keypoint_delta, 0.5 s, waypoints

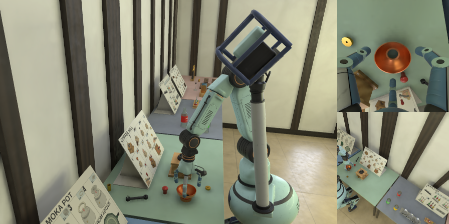R 110 784 1053, 0 100 0, -95 0 -30, 110, tips 0 -63 147, 54 31 147, -55 31 146. Base. Camera 855, 1 36 93, 100 -3 0

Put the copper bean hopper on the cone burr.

R500523501504501500495501498t500500500i500500500m500500500 B500500500
